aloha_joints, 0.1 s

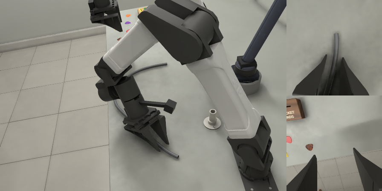R joints 1 27 72 84 91 -4, 398 -297 120, -4 -2 -100, -9 100 -1, 75. L joints 32 30 103 74 100 -14, 274 215 15, -29 38 -88, 75 66 4, 30. Camera 252 627 570, 9 -74 -67, -99 1 -13
[0.552, 0.529, 1.793, 1.286, 1.745, -0.246, 0.40, 0.025, 0.473, 1.249, 1.460, 1.587, -0.062, 1.00]

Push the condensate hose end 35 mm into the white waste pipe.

[0.553, 0.529, 1.794, 1.287, 1.743, -0.247, 0.34, 0.025, 0.473, 1.249, 1.460, 1.587, -0.062, 1.00]
